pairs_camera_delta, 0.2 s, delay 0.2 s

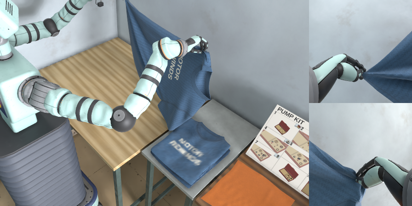R 187 -213 1130, 53 31 79, 67 -73 -16, 0, tips 10 36 102, 16 48 104, 2 49 105. L -160 -538 1448, 53 32 79, -67 73 16, 0, tips 14 -50 97, 20 -52 107, 4 -38 101. Base. Camera 1174, 5 -72 -69

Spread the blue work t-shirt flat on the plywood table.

R: position x=-4 y=-50 z=+52 rotation rx=+0.8 ry=-1.8 rz=-3.0 thumb thumb_x=+6 thumb_y=+26 thumb_z=-15 index index_x=+1 index_y=-19 index_z=-9 middle middle_x=+1 middle_y=-11 middle_z=-5 | L: position x=-20 y=-44 z=+43 rotation rx=+0.7 ry=-1.6 rz=-3.0 thumb thumb_x=+2 thumb_y=-12 thumb_z=-8 index index_x=-4 index_y=+25 index_z=-12 middle middle_x=+0 middle_y=+2 middle_z=-1 | base forward=+0 left=+0 turn_left=+0.0
